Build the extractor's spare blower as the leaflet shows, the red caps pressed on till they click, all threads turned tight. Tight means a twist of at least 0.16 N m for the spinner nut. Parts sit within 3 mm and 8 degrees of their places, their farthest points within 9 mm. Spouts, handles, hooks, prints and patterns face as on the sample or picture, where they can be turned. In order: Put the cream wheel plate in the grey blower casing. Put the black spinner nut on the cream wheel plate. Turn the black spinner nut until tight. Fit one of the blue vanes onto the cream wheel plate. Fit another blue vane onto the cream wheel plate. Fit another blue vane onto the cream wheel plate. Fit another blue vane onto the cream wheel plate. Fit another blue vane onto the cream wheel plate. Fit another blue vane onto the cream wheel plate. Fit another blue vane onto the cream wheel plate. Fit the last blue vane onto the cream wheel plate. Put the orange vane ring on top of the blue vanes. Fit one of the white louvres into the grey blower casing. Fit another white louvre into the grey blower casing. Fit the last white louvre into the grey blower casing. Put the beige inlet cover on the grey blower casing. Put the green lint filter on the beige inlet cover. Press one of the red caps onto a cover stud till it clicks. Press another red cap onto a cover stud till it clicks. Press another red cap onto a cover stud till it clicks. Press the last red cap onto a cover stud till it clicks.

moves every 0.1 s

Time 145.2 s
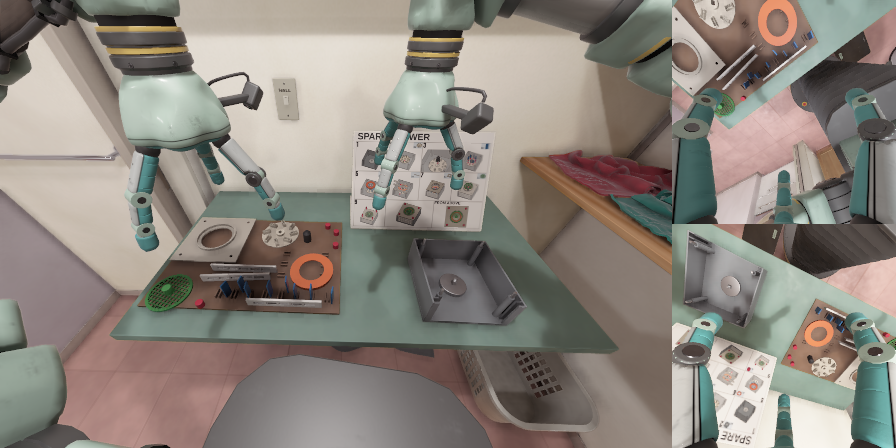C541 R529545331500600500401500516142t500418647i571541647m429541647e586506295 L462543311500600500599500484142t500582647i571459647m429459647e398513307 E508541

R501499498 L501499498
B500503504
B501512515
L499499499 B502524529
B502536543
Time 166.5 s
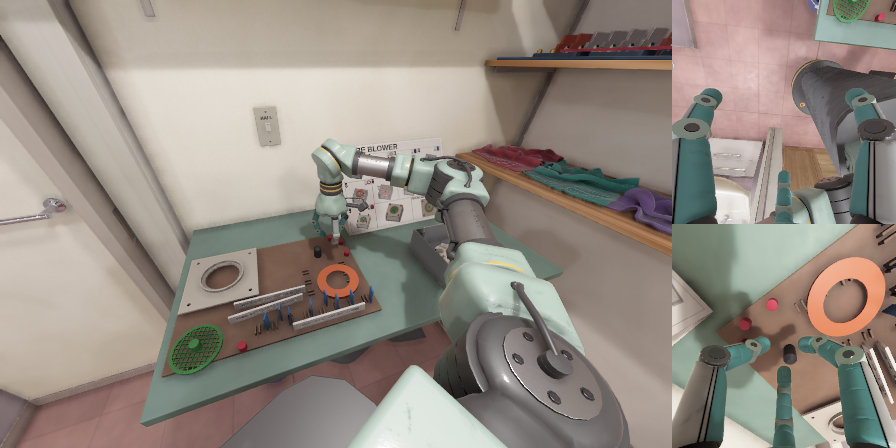C536 R496608384501600499429500430037t500473647i523514647m477514646e563551355 L402545240500600500559500581142t500582647i571459647m429459647e375516182 E458536

R459521500501489501500
R474522500501492501500
R489515500
R497507499
hold
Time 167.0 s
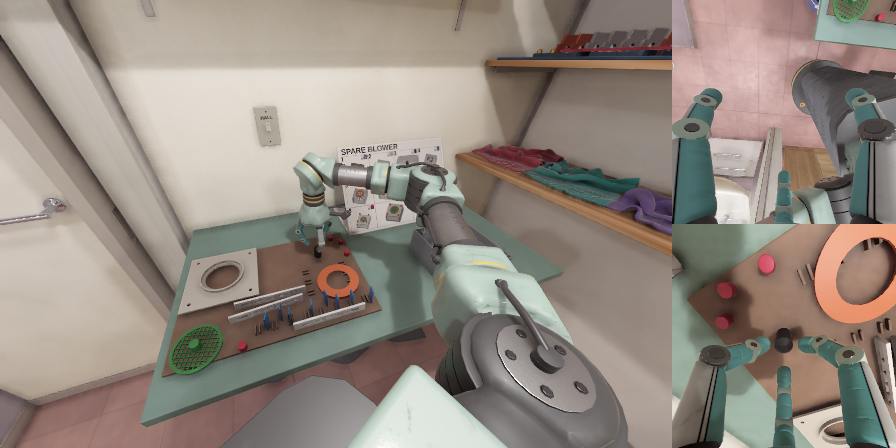C536 R487615384500600500435500424037t500473647i523514647m477514646e553555357 L402544240500600500559500581142t500582647i571459647m429459647e375516182 E458536

R501499499500500500500
hold
hold
hold
hold
R501506499
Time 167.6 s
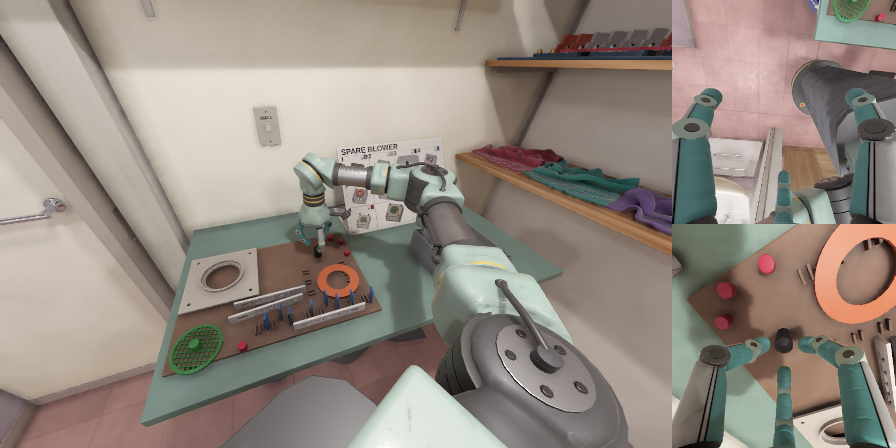C536 R487615384500600500436500424037t500473647i523514647m477514646e553555357 L402545240500600500559500581142t500582647i571459647m429459647e375516182 E458536

R501514499
R501518499
R501514499
R501508499
hold
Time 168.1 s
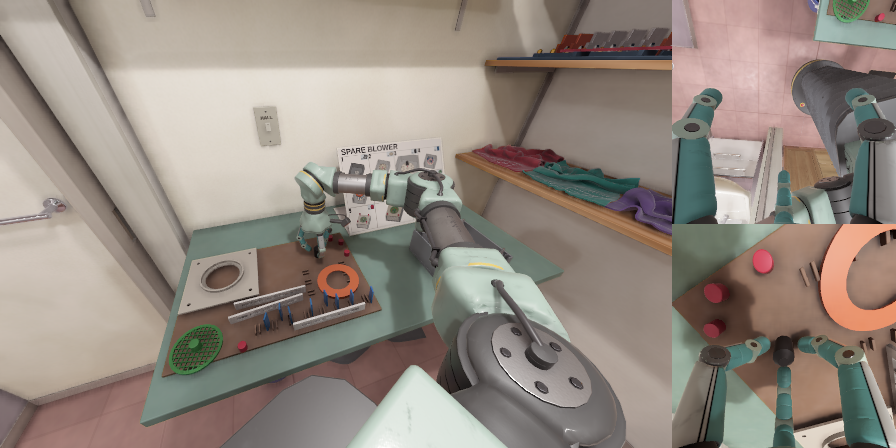C536 R487621384500600500436500424037t500473647i523514647m477514646e553559357 L402545240500600500559500581142t500582647i571459647m429459647e375516182 E458536

hold
hold
Rt500504500i497498500m503498500
Rt500505500i496497500m504497500
Rt500505500i496497500
Rt500505500i496497500m504498500
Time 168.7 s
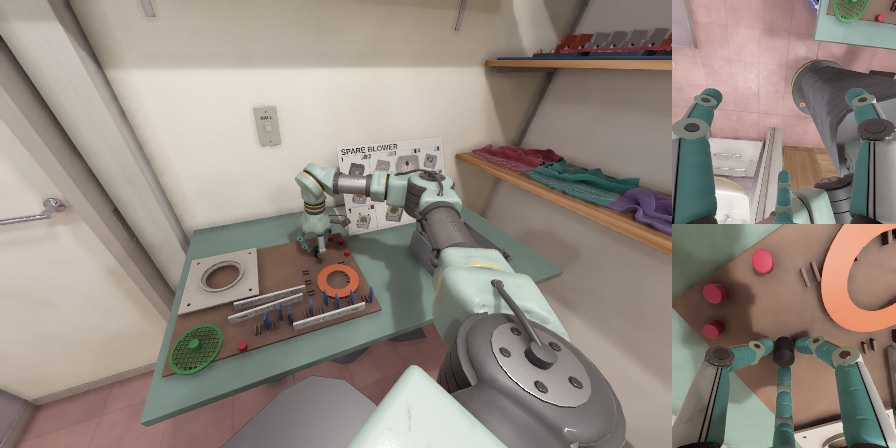C536 R487622384500600500435500424029t500478647i520511647m480511647e553559357 L402545240500600500559500581142t500582647i571459647m429459647e375516182 E458536

Rt500505500i496498500m504498500
Rt500505500i496498500m504498500
Rt500505500i495498500m504498500
Rt500502499i497499499m503498499
R500499499t500506497i492495496m508495496
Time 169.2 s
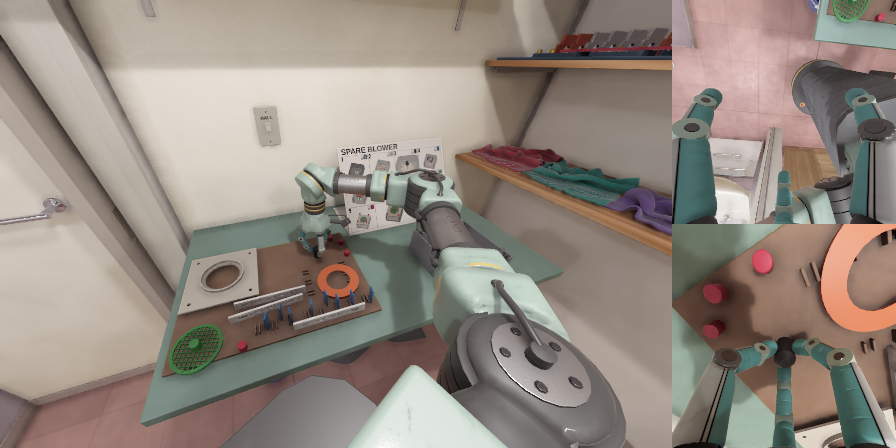C536 R487621384500600500435500424022t500482647i517510647m483510647e553559357 L402545240500600500559500581142t500582647i571459647m429459647e375516182 E458536

Rt500510494i487492492m514492492
Rt500512494i485491491m516491491
hold
Rm515492492
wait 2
R502485499
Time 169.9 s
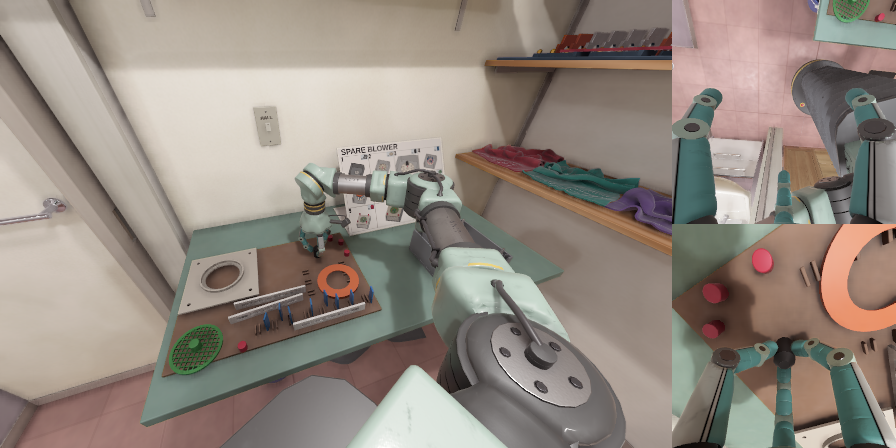C536 R487622384500600500435500424019t500483646i515509646m484509646e553559357 L402545240500600500559500581142t500582647i571459647m429459647e375516182 E458536

R505472499500497500500
R518460498500485500500
R533459497500471500500
R547465496500462500500
R555474496500458500500
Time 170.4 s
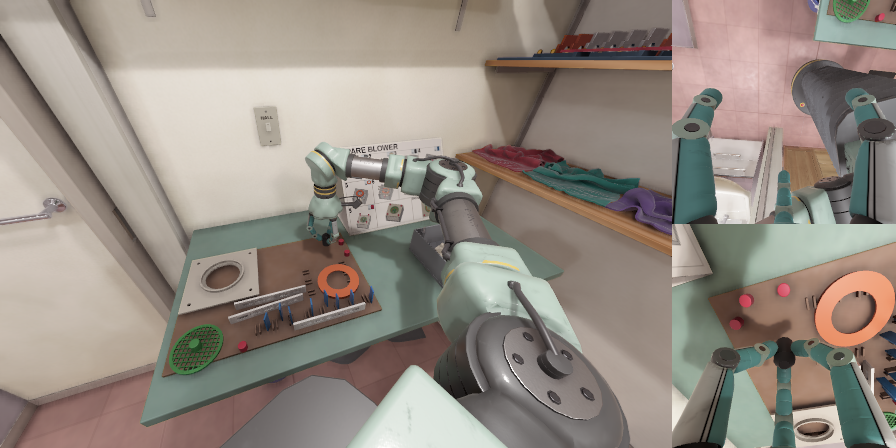C536 R495609384500600500454500411019t500483646i515509646m484509646e562551355 L402545240500600500559500581142t500582647i571459647m429459647e376516182 E458536

R560483496500458500500
R562488496500457500500
R562491495500457499500
R562492495500457499500
R562492495500457499500
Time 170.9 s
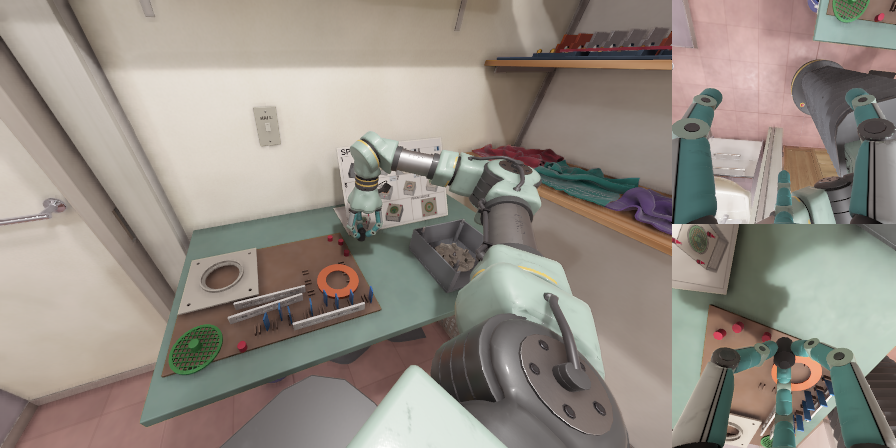C536 R521602382500600500518500402019t500483646i515509646m484509646e585549345 L402544240500600500559500581142t500582647i571459647m429459647e375516182 E458536

R562492496500458499500
R562493496500457499500
R562493495500457499500
R562493495500457499500
R562492495500457500500
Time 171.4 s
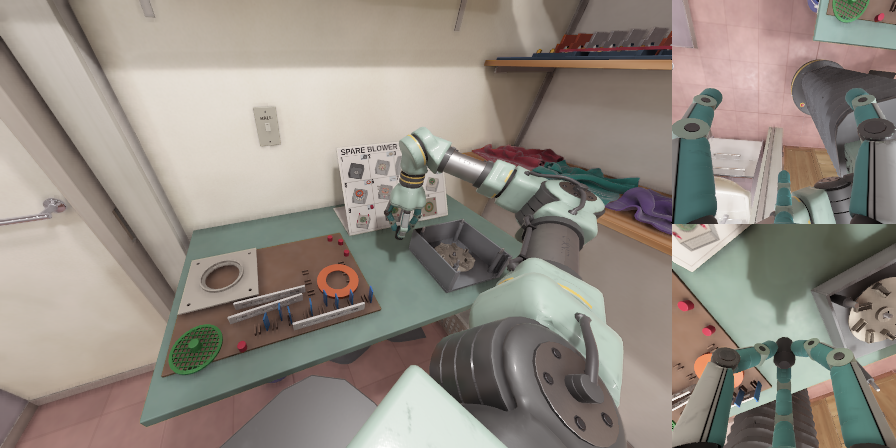C536 R552599380500600500579500438019t500483646i515509646m484509646e602554332 L401544240500600500559500581142t500582647i571459647m429459647e375516182 E458536

R562492496500457499500
R562493495500457499500
R561497495500457499500
R561502495499457499500
R557512496500457499500
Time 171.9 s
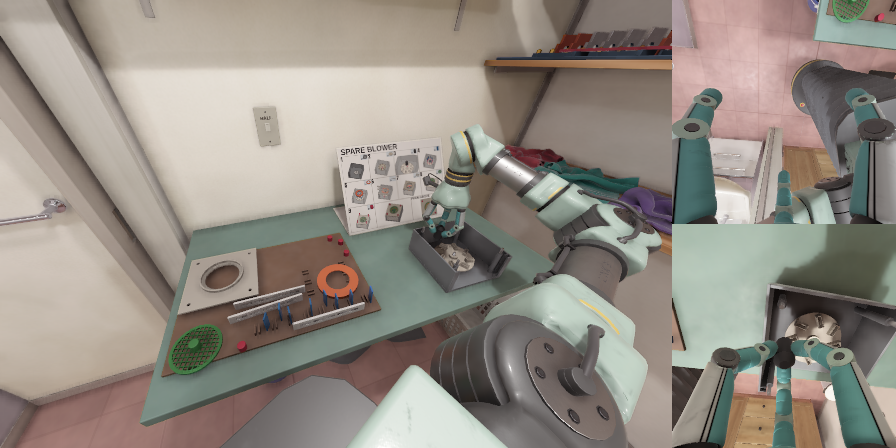C536 R580598378499600500600501500019t500483646i515509646m484509646e613559319 L401545240500600500559500581142t500582647i571459647m429459647e375516183 E458536

R550522496500459499500
R534529497500470500500
R517529498500483500500
R505519498
R500508498i487491493
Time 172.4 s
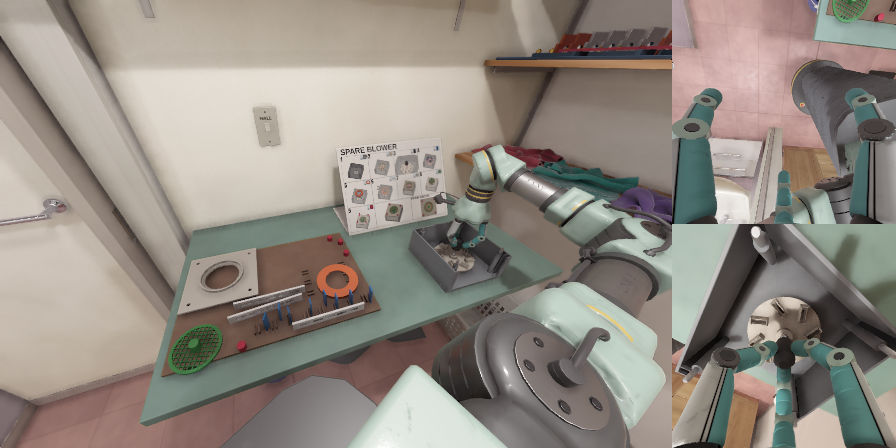C536 R594610377500600499592501540019t500483646i515509646m484509646e617560312 L401544240500600500559500581142t500582647i571459647m429459647e374516183 E458536

hold
hold
hold
hold
hold
R500500499
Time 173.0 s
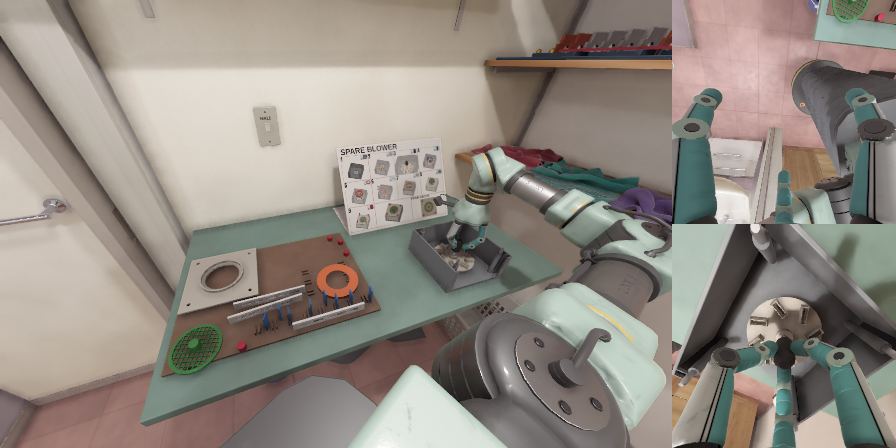C536 R594610377500600500592500539019t500483646i516509646m484509646e618560311 L401545240500600500559500581142t500582647i571459647m429459647e375516183 E458536

R500502499
R500503498500500499500
R500504498
R500505498
R500505498
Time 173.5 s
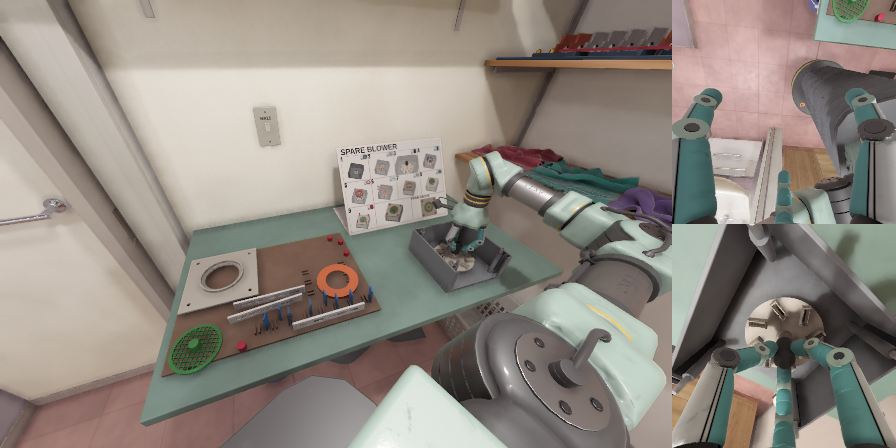C536 R594613377501600499592500539019t500483646i516509646m484509646e618560311 L401545240500600500559500581142t500582647i571459647m429459647e375516183 E458536

R500504499
R500504499
R500504499
R500498499
hold
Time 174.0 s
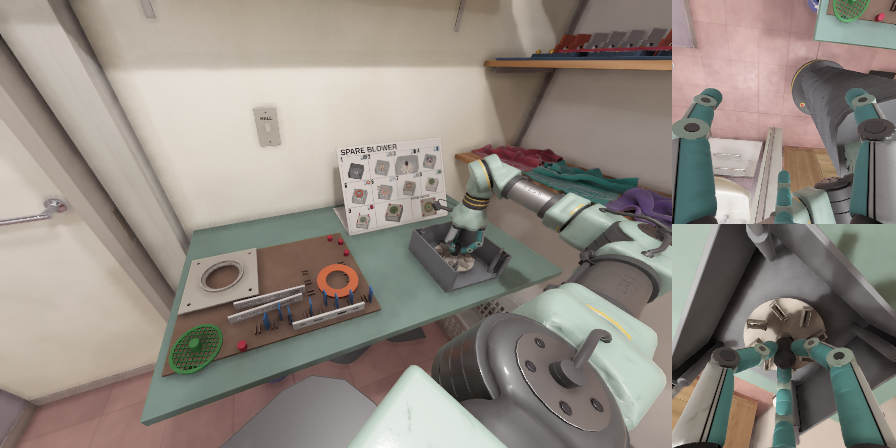C536 R594614377501600500592500539019t500483646i516509646m484509646e618561312 L401545240500600500559500581142t500582647i571459647m429459647e375516183 E458536

hold
hold
Ri486492492m515491491
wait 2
R500498499500515500500
R500498499500537500500
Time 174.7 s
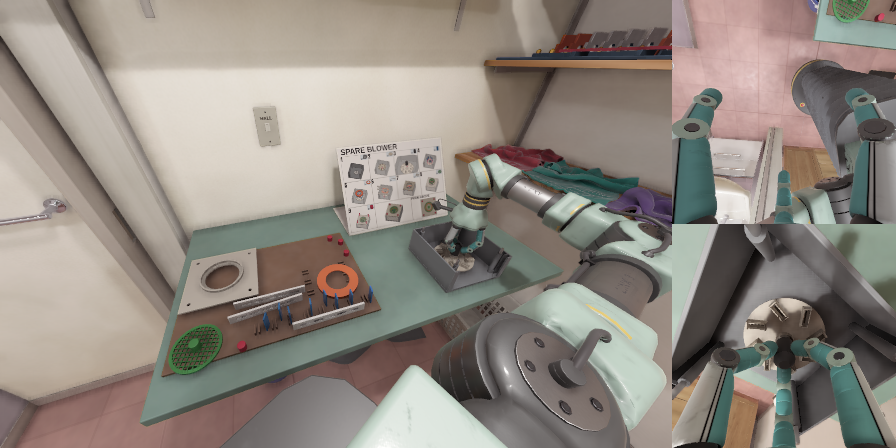C536 R594614377501600499593500536019t500483646i516509646m484509646e618561311 L401545240500600500559500581142t500582647i571459647m429459647e375516183 E458536

R500499499501554500500e499509500
R500499498501561500500
R500499498501563500500
R500499498500563500500e498511501
R500499498500563500500
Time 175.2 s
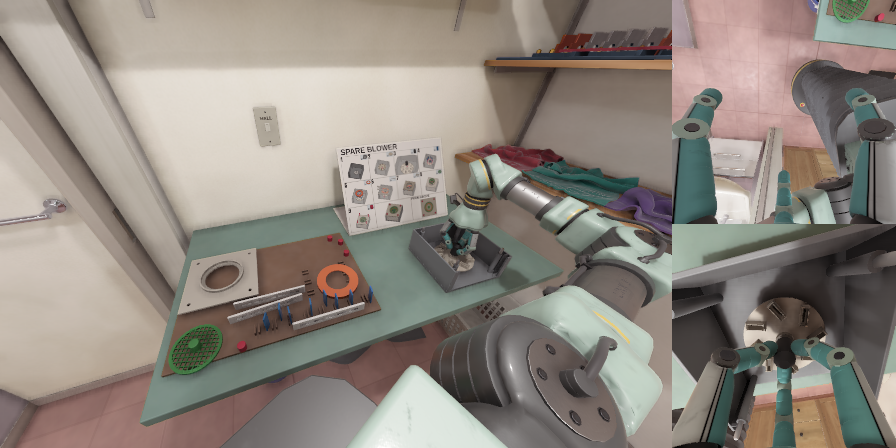C536 R594614377500600500586500449019t500483646i516508646m485509646e617564311 L401545240500600500559500581142t500582647i571459647m429459647e375516183 E458536

R500499498500563501500i485493492m513491492
R500499498500563500500
R500499498500563500500
R500499498500563500500
R500499498500563500500e500502499
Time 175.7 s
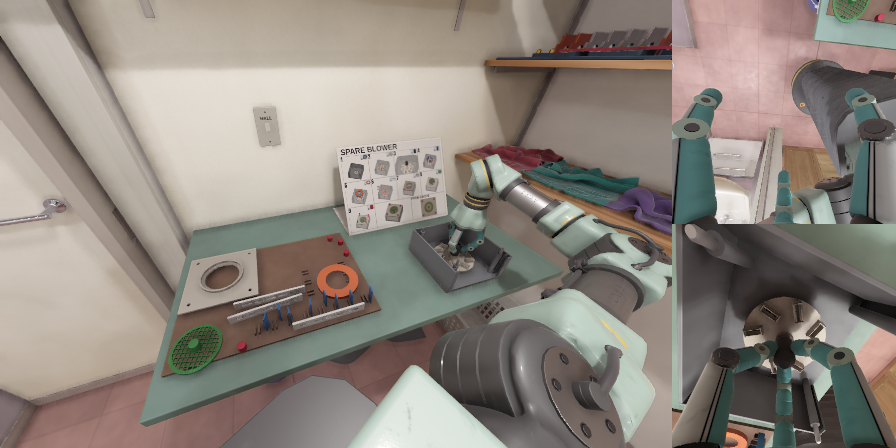C536 R594614377500600500505500400019t500483646i516508646m484509646e617568311 L401545240500600500559500581142t500582647i571459647m429459647e375516183 E458536

R499499498500563500500
R499499498500563500500e500499500
R499499498500563500500
R499499498501563501500e501498499
R499499498501563501500
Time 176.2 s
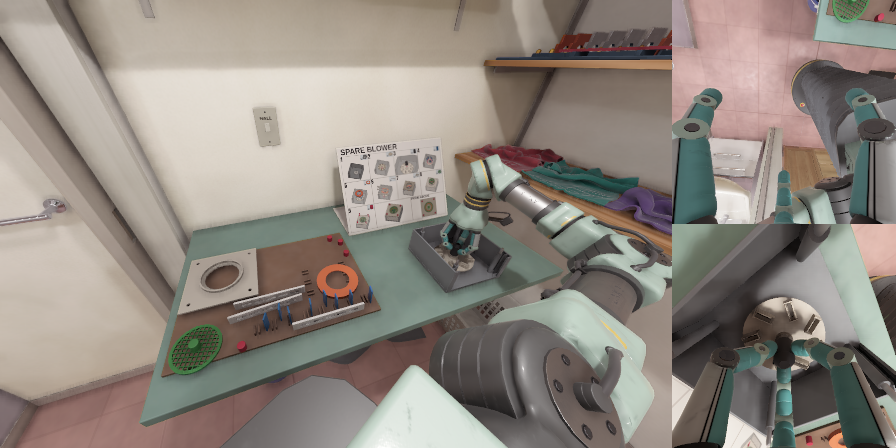C536 R594614377500600500420500440019t500483646i516508646m484509645e617568311 L401545240500600500559500581142t500582647i571459647m429459647e374516183 E458536

R499499498500563501500
R499499499500563500500e499499502
R499499499500563500500
R499499499500563500500e500498500
R499499499501563501500
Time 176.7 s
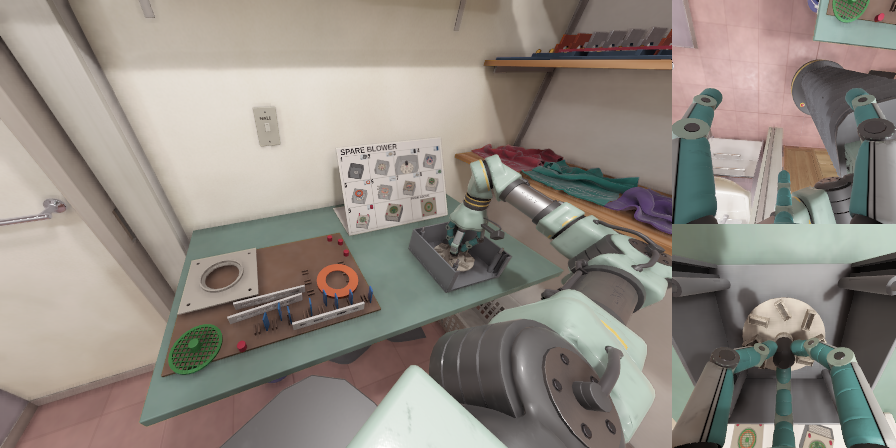C536 R594614377500600500403500524019t500483646i516508646m484509646e617568311 L401544240500600500559500581142t500582647i571459647m429459647e375516183 E458536

R499499499501563501500e500498501
R499500499501563500500
R499500499500563500500
R500499499500562500500
R500499499500547501500
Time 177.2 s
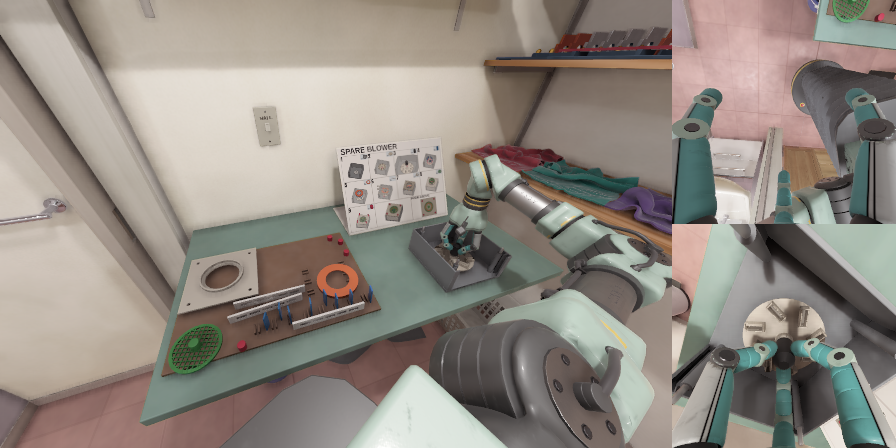C536 R594614377501600500475500597019t500483646i515509646m484509646e617568312 L401544240500600500559500581142t500582647i571459647m429459647e375516183 E458536

R500499499501526501500
hold
hold
R500499499500500500500
Rt500510495i488494494m513492493
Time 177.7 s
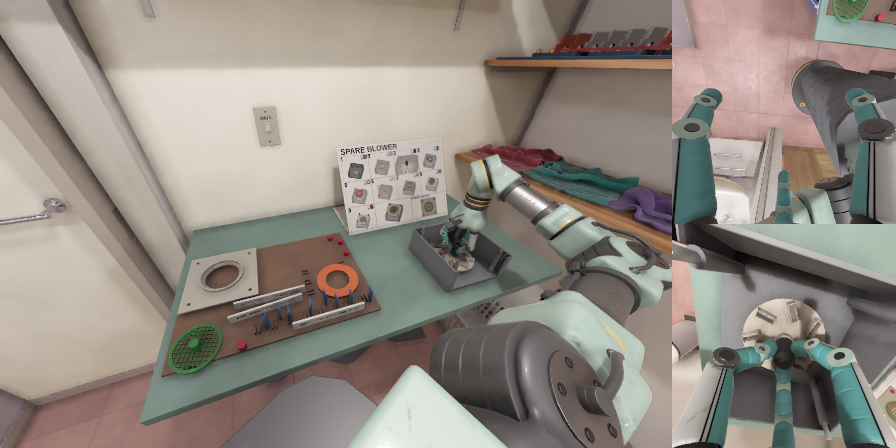C536 R594614377500600500497500600019t500483646i515509646m484509646e617569312 L401544240500600500559500581142t500582647i571459647m429459647e375516183 E458536

Rt500505498i494497497m506496497
Rt500499500i501500500m499500500
Rt500498500i501501500m499501500
Rt500497500i502501500m498501500
Ri502501500m498501500
R500499499
Rt500498500m500501500
R500498499500499500500i501501500m500501500
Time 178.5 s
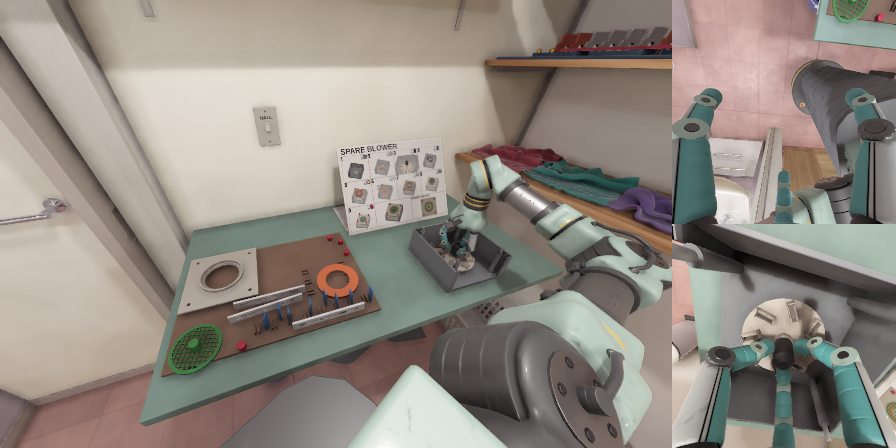C536 R594614377500600500497500600027t500479646i518510646m481511646e617569312 L401544240500600500559500581142t500582647i571459647m429459647e375516183 E458536

R500498498500484500500e499499502
R500498499500462500500i501501501m499500501
R500499499500445500500e501493500
R500499499500437500500t500499500
R500498498501436500500
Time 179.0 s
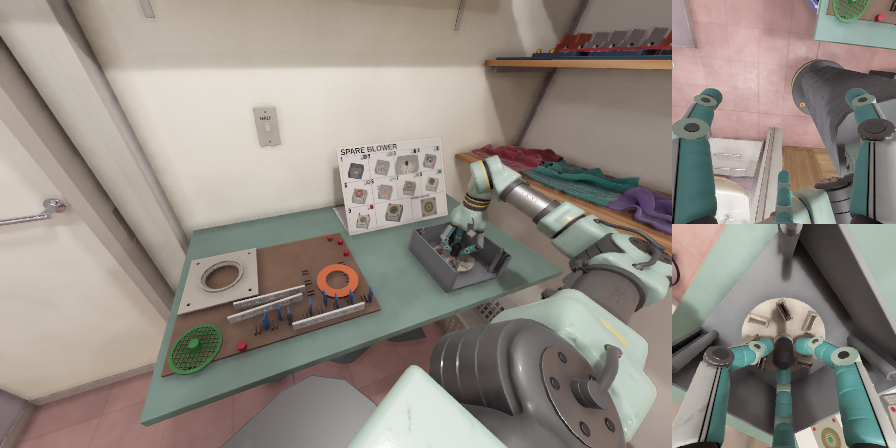C536 R594615377500600500436500577029t500477646i520512647m480511647e617567311 L401545240500600499559500581142t500582647i571459647m429459647e375516183 E458536

R500498498500435500500e502491498
R499498498500436500500
R499498499500436500500
R500498499500436499500e500491502
R500498499500435500500
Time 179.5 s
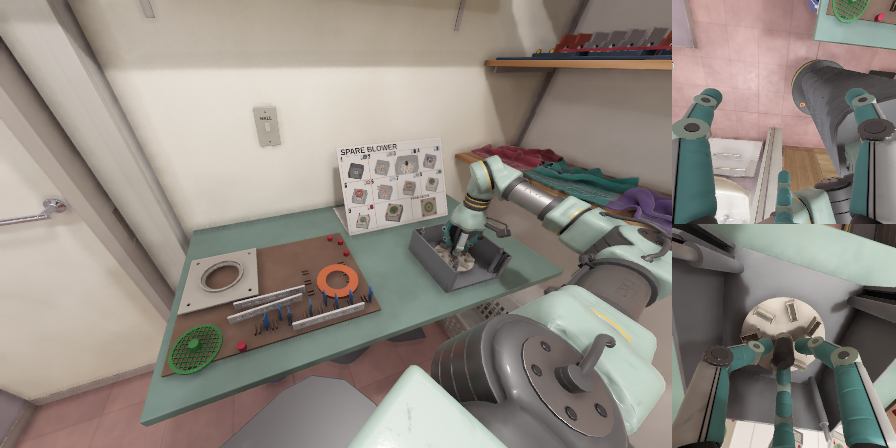C536 R594615377500600500400500497030t500477646i520512647m480511647e618562311 L401545240500600500559500581142t500582647i571459647m429459647e375516183 E458536

R500498499500435500500
R500498499500435500500
R500498499501435500500e500493500
R500498499501435500500
R500498498500436500500
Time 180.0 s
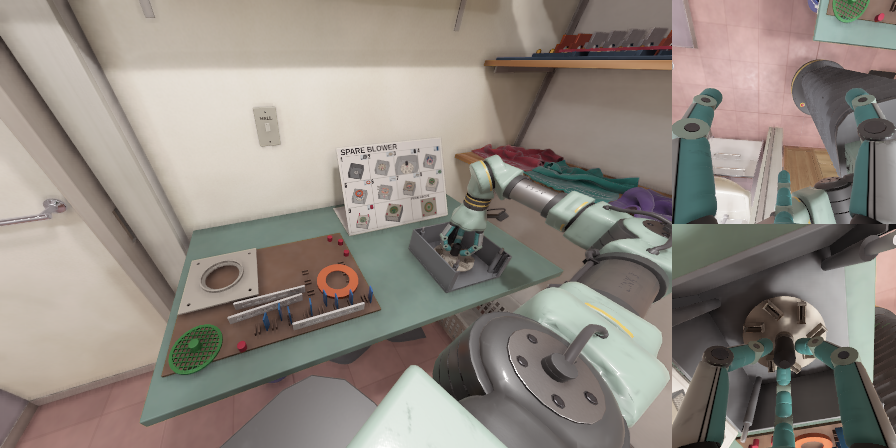C536 R594615377499600500458500409030t500477646i520512647m480511647e618559311 L401545240500600499559500581142t500582647i571459647m429459647e375516183 E458536

R500499498500436499500e499493502
R500498499500436500500
R500498499500435500500
R500498499500435500500e499493502
R500499498500435500500
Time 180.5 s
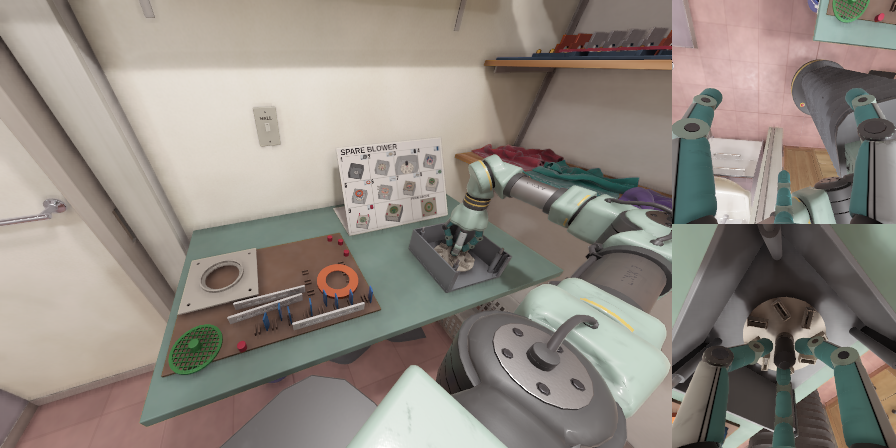C536 R594614377500600499554500416030t500477646i520512647m480511647e618555311 L401545240500600500559500581142t500582647i571459647m429459647e375516183 E458536

R500499498500436500500
R500498498500436500500e499495502
R500498499500435500500
R500498499500435500500
R500498499500435500500
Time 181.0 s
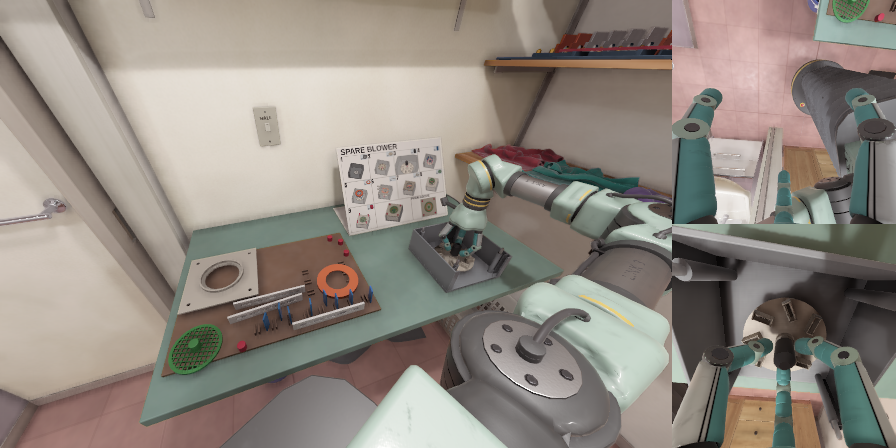C536 R594614377500600499600500501030t500477646i520512647m480511647e618552311 L401544240500600500559500581142t500582647i571459647m429459647e375516183 E458536

R500498498500436500500e499496502
R500498499500435500500
R500498499500436500500
R500499499500451500500
R500499498500473500500
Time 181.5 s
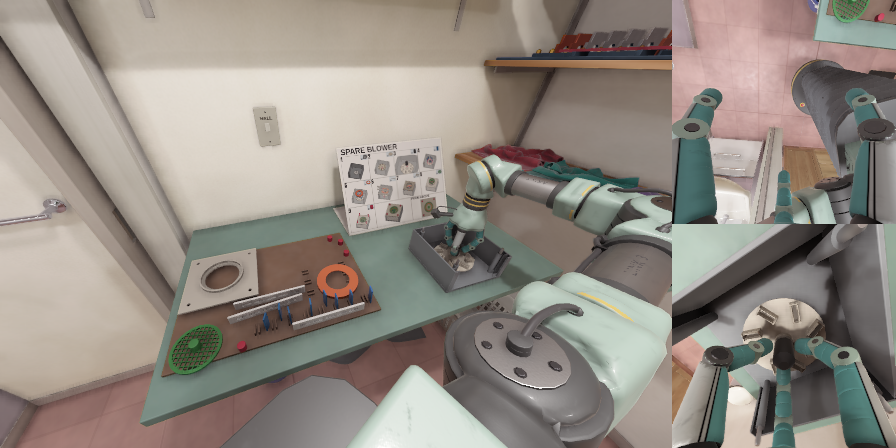C536 R594615377500600500561500579030t500477646i520512647m480511647e618549311 L401545240500600500559500581142t500582647i571459647m429459647e375516183 E458536

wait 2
R499498499
Rt500501501i498499500m502499500
Rt500504501i495497500m505498500
hold
Rt500506500i495497500m505497500
